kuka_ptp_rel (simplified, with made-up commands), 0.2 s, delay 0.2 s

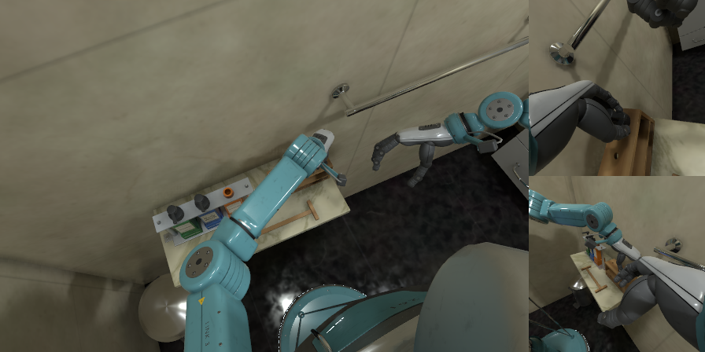R joints 51 83 -72 117 126 -36 -16, 344 -235 191, -34 55 -77, 85 52 0, 66, tips 15 6 124, 21 87 125, 4 88 125. L joints 60 -3 -75 68 39 -55 21, 490 -137 99, 0 0 -100, -66 75 0, 27, tips 15 -26 124, 21 -68 125, 4 -68 125. Torso joints 374. Base. Camera 192 111 859, 39 -11 -92, -44 -90 -7

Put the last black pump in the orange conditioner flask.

R: PTP_REL {A1 0.08, A2 0.09, A3 0.05, A4 0.10, A5 0.01, A6 -0.06, A7 0.08}
R: GRIP(66.5)
L: PTP_REL {A1 4.06, A2 1.14, A3 -0.93, A4 3.93, A5 2.88, A6 -3.05, A7 2.62}
L: GRIP(11.4)
SET_torso({t1 -0.8})
